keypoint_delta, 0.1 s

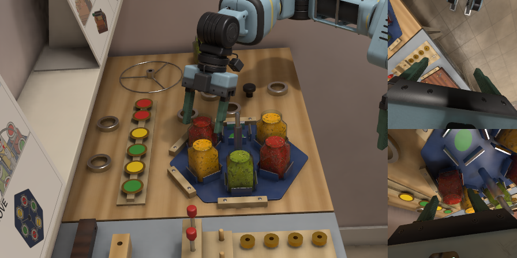R -28 728 1073, -22 91 -34, 86 1 -51, 70. L 302 553 695, 0 100 0, 67 0 -74, 110. Base. Camera 805, -4 57 82, 100 6 0

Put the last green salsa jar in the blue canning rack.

R500484503501500502500499500 B500500500
